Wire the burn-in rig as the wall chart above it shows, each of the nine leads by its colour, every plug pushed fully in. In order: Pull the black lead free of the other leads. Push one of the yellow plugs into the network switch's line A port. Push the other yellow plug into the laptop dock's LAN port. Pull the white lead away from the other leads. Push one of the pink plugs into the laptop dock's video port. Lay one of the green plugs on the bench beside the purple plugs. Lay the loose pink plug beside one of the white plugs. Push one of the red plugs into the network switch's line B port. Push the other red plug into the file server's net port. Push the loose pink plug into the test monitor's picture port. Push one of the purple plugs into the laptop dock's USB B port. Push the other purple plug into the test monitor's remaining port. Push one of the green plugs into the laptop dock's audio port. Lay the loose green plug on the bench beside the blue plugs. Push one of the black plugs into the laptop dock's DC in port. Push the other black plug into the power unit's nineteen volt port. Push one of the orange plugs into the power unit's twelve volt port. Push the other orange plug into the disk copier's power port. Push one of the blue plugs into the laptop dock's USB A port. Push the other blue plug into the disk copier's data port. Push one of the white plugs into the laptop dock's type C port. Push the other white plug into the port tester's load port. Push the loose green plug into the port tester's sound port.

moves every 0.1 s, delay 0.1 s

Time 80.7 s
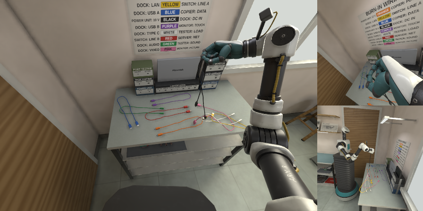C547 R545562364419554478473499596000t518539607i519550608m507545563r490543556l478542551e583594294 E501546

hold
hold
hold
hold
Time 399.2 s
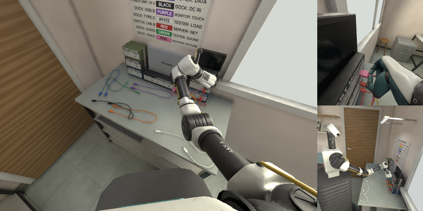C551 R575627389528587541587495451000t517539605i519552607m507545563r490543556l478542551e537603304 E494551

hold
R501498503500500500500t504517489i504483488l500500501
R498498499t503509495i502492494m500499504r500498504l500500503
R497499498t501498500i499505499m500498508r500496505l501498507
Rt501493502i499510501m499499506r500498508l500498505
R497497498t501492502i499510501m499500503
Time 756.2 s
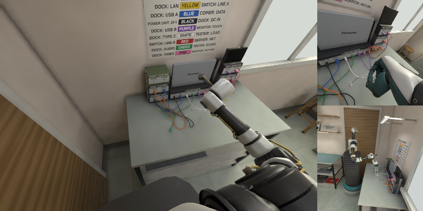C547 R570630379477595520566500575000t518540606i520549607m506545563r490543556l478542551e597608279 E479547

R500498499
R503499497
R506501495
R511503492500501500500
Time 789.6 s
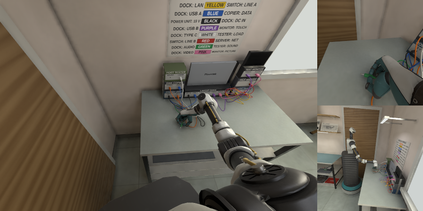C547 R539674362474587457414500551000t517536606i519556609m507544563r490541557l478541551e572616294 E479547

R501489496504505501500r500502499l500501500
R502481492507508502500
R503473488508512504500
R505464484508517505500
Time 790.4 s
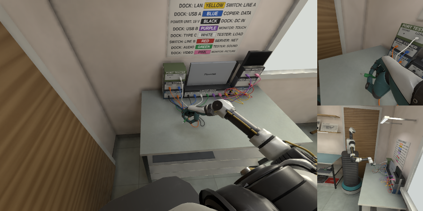C547 R541653357456587479436486576000t517536606i519556609m507545562r490543556l478542551e604601275 E479547

R507466524485514509500
R506474523486511508500
R504481519489508507500
R502487513492506506500
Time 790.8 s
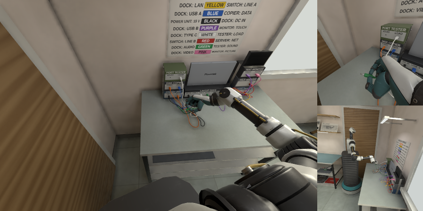C547 R544638366439575473456497590000t517536606i519556609m507545562r490543556l478542551e607593280 E479547

R501491508495504504500
R500495504
hold
hold
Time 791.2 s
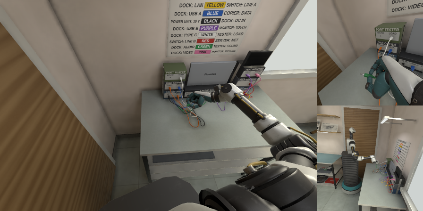C547 R545635370434570472461500592000t517536606i519556609m507545562r490543556l478542551e605594283 E479547

hold
B503499500
B512497499
B523494498
B529493497
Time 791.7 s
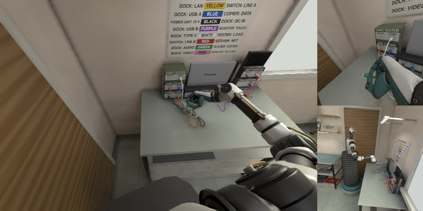C547 R545634370434570472460500592000t517536606i519556609m507545562r490543556l478542551e604595285 E479547

B526494497
B516496499
hold
hold
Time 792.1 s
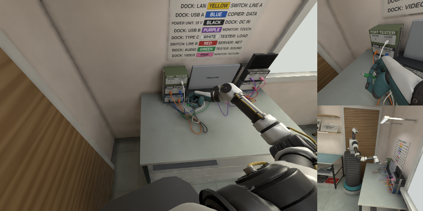C548 R545636369434570471461501592000t517536606i519556609m507545562r490543556l478542551e605594280 E479547

hold
Rt503520488i505479484
hold
hold
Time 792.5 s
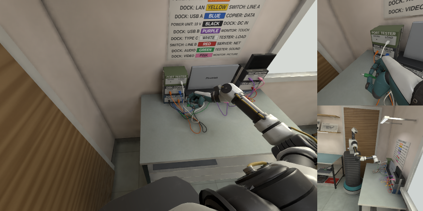C547 R545635370435570472460500592000t517536606i519556609m507545562r490543556l478542551e604594284 E479547

hold
hold
hold
R500497499498503499500
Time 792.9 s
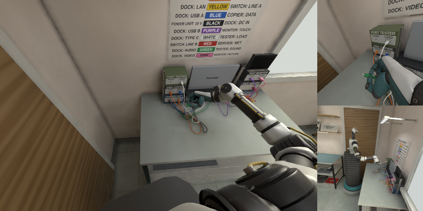C548 R545635370434570472461500592000t517536606i518556609m507545562r490543556l478542551e604595283 E479547

R502496501496507498500
R502493502494512498500
R503491503492516498500
R503489505490519497500
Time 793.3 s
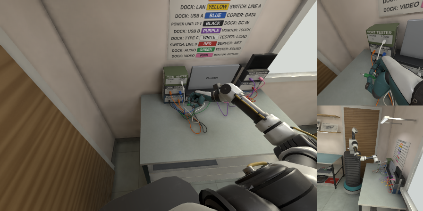C547 R545634370434570473467505594000t517536606i518556609m507545562r490543556l478542551e607592282 E479547

R502488507488522497500
R498487508488523497500
R494487509490524498500
R490487510491525498500
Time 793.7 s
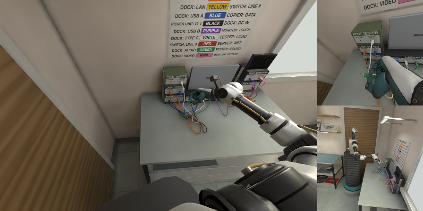C547 R546629374430569484500522598000t517536607i518556609m507545562r490543556l478542551e609589281 E479547

R488486511492525498500
R485486511493526499500
R482487511494526499500
R480489511494526500500
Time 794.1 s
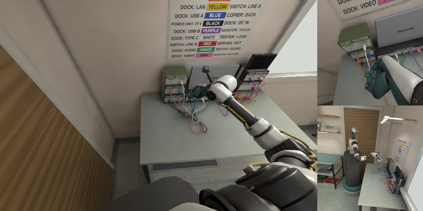C547 R542624379429570502535533588000t517535607i518556609m507545562r490543556l478542551e600601283 E479547

R478490512494526500500
R478491512494525500500
R477493512494525500500
R477496514494526501500
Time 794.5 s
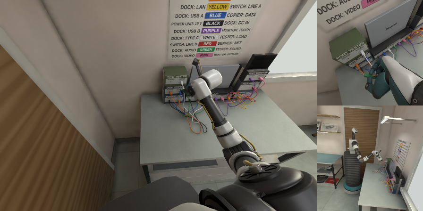C547 R535620385433571523564539566000t517536607i518556609m507545562r490543556l478542551e572619291 E479547

R478499516493526501500
R479503519493525501500
R481507522495523501500
R485510522496520501500
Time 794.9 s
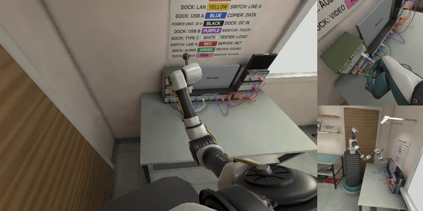C547 R527620393443572540582546534000t517536607i518556609m507545562r490543556l478542551e543620299 E479547

R490511519497517501500
R494510513498512501500
R496507508499508501500
R498503503
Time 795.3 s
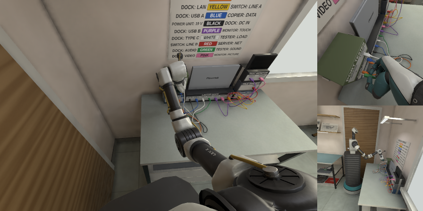C547 R523625402453574549587548510000t517535607i518556609m507545562r490543556l478542551e531615304 E479547

hold
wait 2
R499498499
R499498500
R499498502501501500500
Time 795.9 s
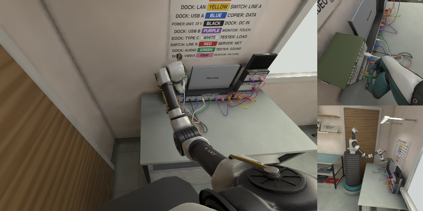C547 R523626403455574550587549507000t517535607i518556609m507545562r490543556l478542551e530614304 E479547

R500499505
R500499506501501500500
R499498505
R499498504
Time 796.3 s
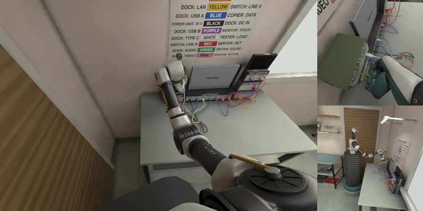C547 R523626405455573552587549507000t517535607i518556609m507545562r490543556l478542551e530613305 E479547

R499498504
R499497503
hold
hold
